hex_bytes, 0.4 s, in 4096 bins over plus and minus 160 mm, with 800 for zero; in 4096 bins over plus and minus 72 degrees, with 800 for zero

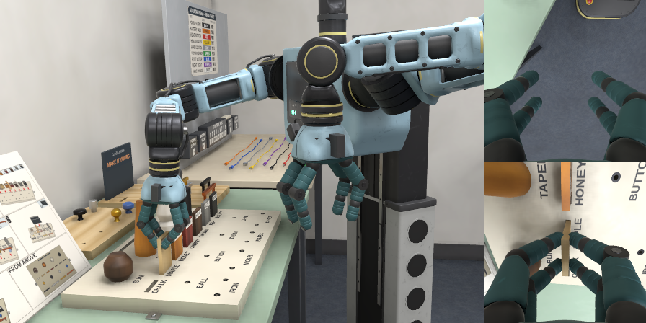R -170 344 970, -7 100 1, 98 7 -19, 1, tips 19 -8 130, 19 10 131, -19 9 130, -19 -8 130. L 111 225 723, 0 100 0, 92 0 39, 60, tips 18 38 131, 19 -38 131, -19 -38 131, -19 38 131. Base. Camera 1238, -1 19 98, 100 4 0

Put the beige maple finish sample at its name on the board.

7F8809884800800800FFF800800800800800800800800800800800800800800800800800800763800800800800800800800800800800800800800800800
